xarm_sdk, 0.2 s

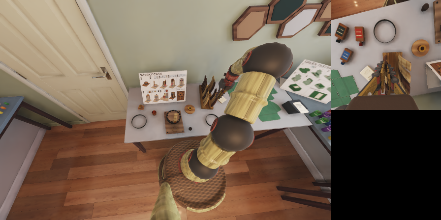R 471 -411 186, 0 0 -100, 34 94 0, 6. Base. Camera 41 169 942, 48 -13 -87, -26 -97 0
arm.set_servo_cartesian([470.7, -410.5, 185.5, -179.9, -0.1, 160.3])
arm.set_gripper_position(39)
base.move(0.0, 0.0, 0.0)

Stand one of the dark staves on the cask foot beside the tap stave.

arm.set_servo_cartesian([470.9, -410.4, 190.1, -179.8, 0.0, 160.3])
arm.set_gripper_position(0)
base.move(0.0, -0.1, 0.0)
